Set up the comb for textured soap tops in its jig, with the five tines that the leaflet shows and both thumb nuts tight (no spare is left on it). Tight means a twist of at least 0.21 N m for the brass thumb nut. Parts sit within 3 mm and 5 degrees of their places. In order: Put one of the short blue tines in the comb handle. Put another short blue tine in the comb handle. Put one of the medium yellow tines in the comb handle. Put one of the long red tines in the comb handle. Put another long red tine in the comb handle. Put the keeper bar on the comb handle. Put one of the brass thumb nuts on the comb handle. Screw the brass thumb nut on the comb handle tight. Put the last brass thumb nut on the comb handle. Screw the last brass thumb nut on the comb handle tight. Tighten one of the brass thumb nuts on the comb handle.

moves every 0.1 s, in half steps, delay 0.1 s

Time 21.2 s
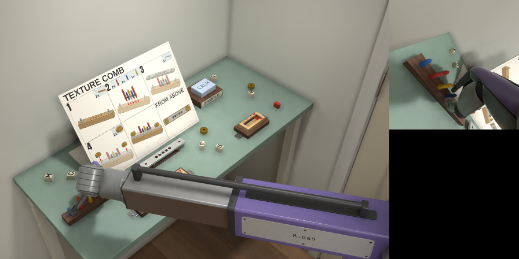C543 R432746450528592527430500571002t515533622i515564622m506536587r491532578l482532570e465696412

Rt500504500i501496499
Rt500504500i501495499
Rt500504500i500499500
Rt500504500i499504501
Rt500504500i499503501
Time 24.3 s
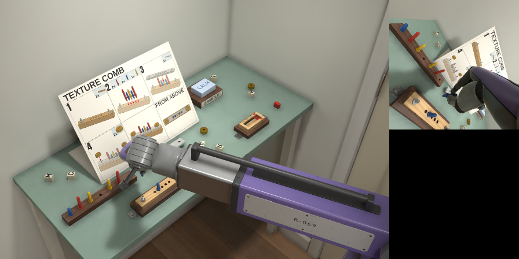C543 R469729456527592527429500571000t515541622i516560622m506534577r492530568l483531561e503681415

R563532510
R537544507
R516546504
R506536500
hold
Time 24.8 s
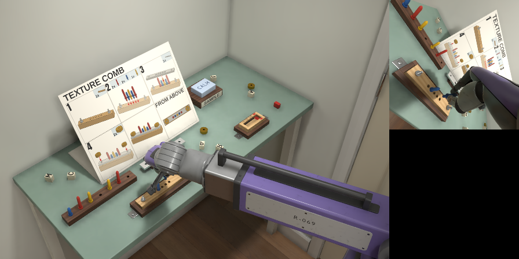C543 R480737458527592528429500571000t515541622i516560622m506534575r492530568l483531560e511689416

R502504499
hold
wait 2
R501502498505500505500
R501504496511500510500
R501506496510500508500
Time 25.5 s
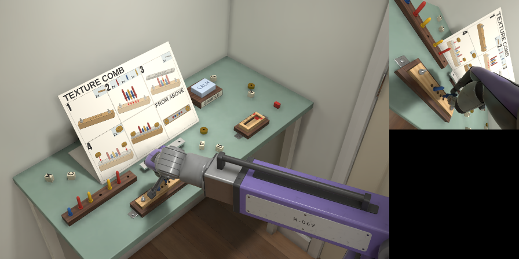C543 R480739458525592531430495571000t515541622i516560622m506534575r492530568l483531560e512691414

R502506499
R502510501
R502510499
R502506499t502507498r499500498
hold
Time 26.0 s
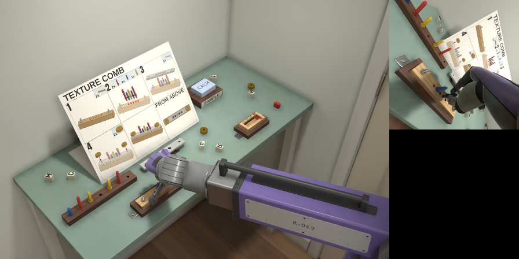C543 R480742457524591533430493571000t515541622i516560622m506534575r492530568l483531560e513693413

hold
hold
R502502501501500502500
R502504499
hold
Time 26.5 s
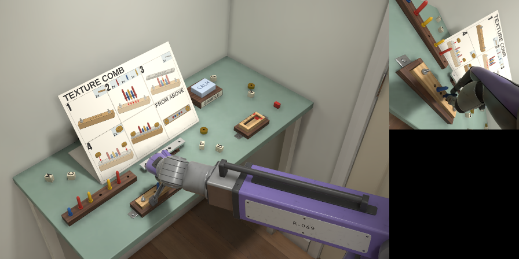C543 R480742458523591533430492571000t516541622i516559622m506534575r492529567l483531560e513694413

hold
hold
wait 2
R502500501
hold
hold
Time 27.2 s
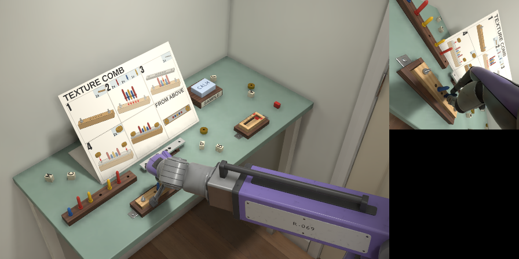C543 R480742457523591533430492571000t516541622i516559622m506534575r492529567l483531560e513694413

hold
R500506500
R500514500
hold
R502504501
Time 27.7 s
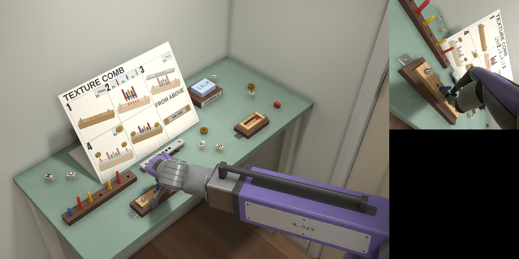C543 R480744457523591533430492571000t515541622i516560622m506534575r492529567l483531560e513696413

hold
hold
R502500499t500504499i500497500r500500499
Rt500499500i500499500r500500499l500500499
Ri500501500r499500500l499500500
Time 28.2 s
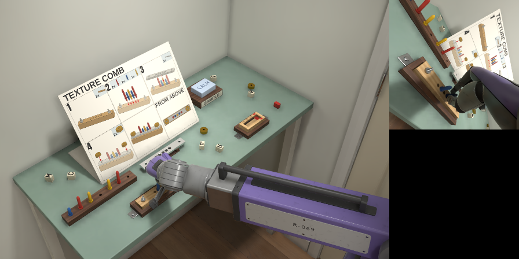C543 R480744457523591533430492571000t515540622i516560622m506534575r492529567l483531560e513696413

Rr499500500l500500501
Rt500499500i500501500r500500501l501500501
Ri500502500r501500500l501500500
Rt500495500i499505501m500500501l501500501
Rt500490500i499507501m500501506r500500503l500500502
Ri499504501m500502508r499502505l500499505
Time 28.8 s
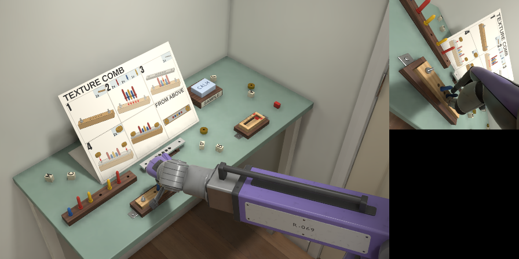C543 R480745457523591533430492571000t515534623i515565623m506534577r492529569l482531561e513696413

Ri500501500m500501506r499502505l500500506
Ri500499500m500501505r499502504l501500505
Rm500501504r500501503
R502488501r500500502l500501502
R502468501m500501502l500501502
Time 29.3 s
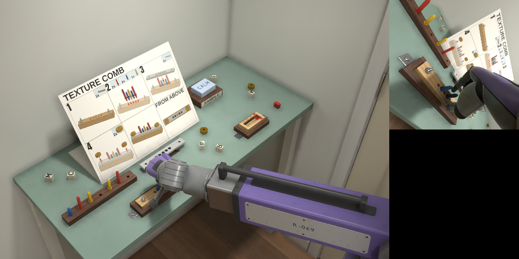C543 R480744457523591533430492571007t515529622i515566623m506536585r491532576l483530567e513695413

R498450501r500500501l500501502
R487442499r500500501l500501502
R465450499r500500501l500501502
R434470499498500499500l500501502
R408488497495500497500
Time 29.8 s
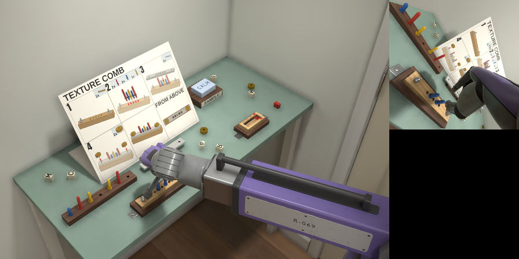C543 R473733457524592533430493571007t515529622i515566623m506536586r491532578l482532570e507687413

R394496497495500495500
R389498496495500495500
R390500498495500497500
R400502495496498499500
R417508497496498499500
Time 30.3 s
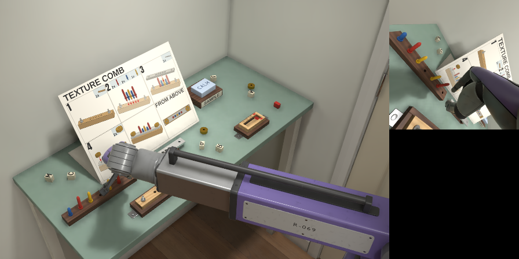C543 R447733456527592529430499571007t515529622i515566623m506536586r491532578l482532570e479685416

R444520498
R471536499
R492544500
R500544500
R502532501
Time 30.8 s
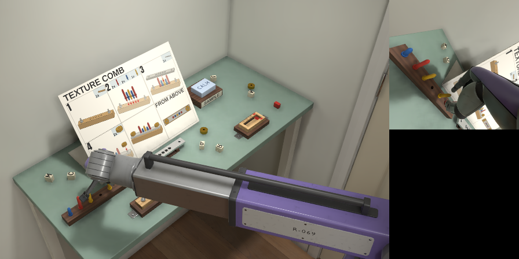C543 R438742455528592528429500571007t515529622i515566623m506536586r491532578l482532570e471692416

R502516501
hold
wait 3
Rt500503500i500498500
Rt500507499i501495499
Ri501495499
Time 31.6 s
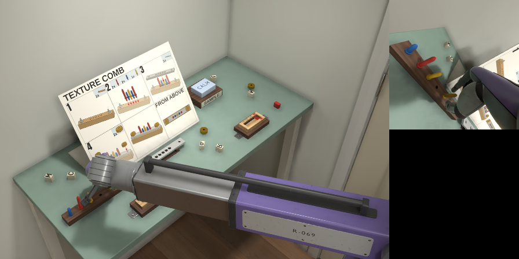C543 R438744456527592528429500571005t515530622i515565623m506536586r491532578l482532570e471694416

Rt500505500i500498500
Rt500503500i499503500
Rt500503500i499502500
Rt500504500i500498500
Rt500504500i500499500
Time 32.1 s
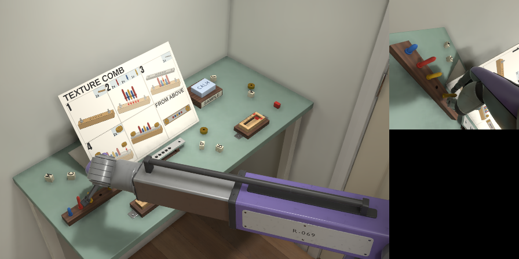C543 R438744456527592528429500571000t515537622i516563622m506536586r491532578l482532570e471694416

Rt500504500i500501500
Rt500505500i500499500
Ri501496499
hold
Rt500503498i499500500
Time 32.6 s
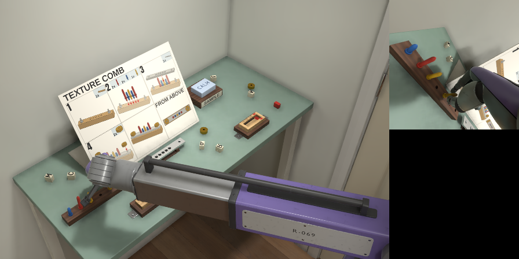C543 R438744456527592528429500571000t515539623i516561622m506537587r491532578l482532570e471694416

Rt500508497i500498500m500498497r500499497l501500499
Rm500498496r500499496l501500497
Rt500506498i501495499m500498496r500499496l501499496
Rt500506498m500498496r500499496l501499496
Rm500498496r500499496l501500497
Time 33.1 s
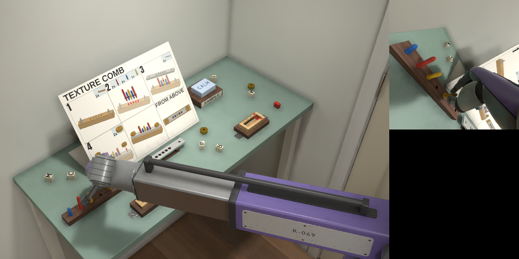C543 R438744456527592528429500571000t515541622i516561622m506536585r492531575l482531566e471694416

Rt500507497m500498496r500499496l501500497
Rm500498496r500499496
R502490499i500495499m500498496r500500496
R502478499m501498496
R504462499m501499496r500500497l501500500
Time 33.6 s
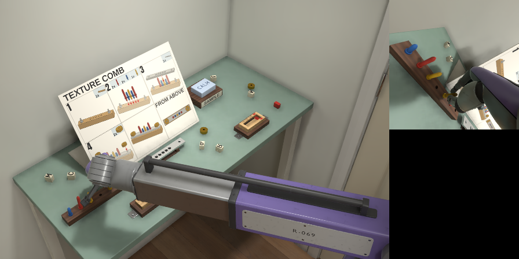C543 R438743455527592528429500571000t516541622i516561622m506535582r492530570l483531562e471693416

R504448501m501499496l501500500
R511438501t501508498m500499496
R521426501
R549436499i501495499m500499496r500500497l501500500
R581458502t500508497
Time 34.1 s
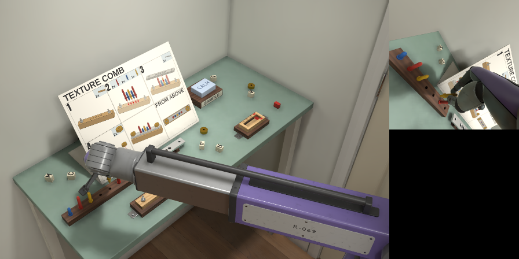C543 R441730455527592528429500571000t516541623i516560622m506535579r492530569l483531561e475681416

R608484501l501500499
R616494501m500498497
R614498501
R608502501
R591514501
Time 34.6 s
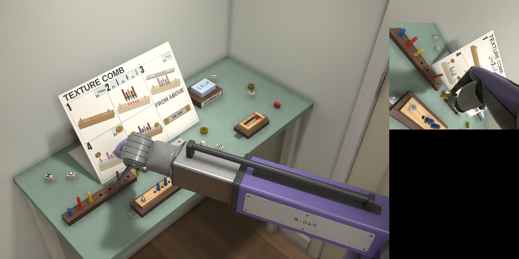C543 R466726456527592528429499570000t515541622i516560622m506533575r492529567l483531560e501679415

R566530499
R537542501
R517548502
R506536500
R502518499
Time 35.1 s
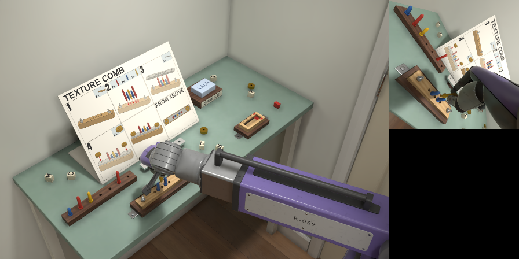C543 R477735456527592528429500571000t515541622i516560622m506533575r492529567l483531560e509687414

R502504499
hold
hold
R502502501
R502508501
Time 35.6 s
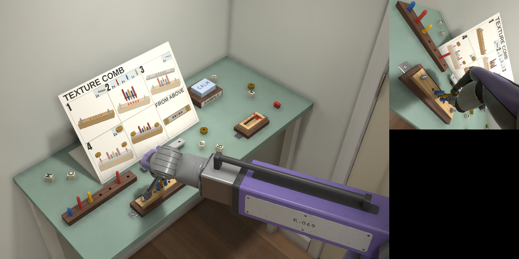C543 R477737456527592528429500571000t515541622i516560622m506533575r492529567l483531560e509688414

R502512501
R500512500
R500508500
hold
R502498501
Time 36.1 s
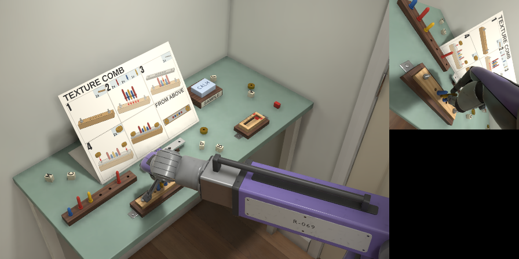C543 R477740456527592528429500571000t515541622i516560622m506533575r492529567l483531560e509690414

hold
hold
R502504499
R502508499
R502512499
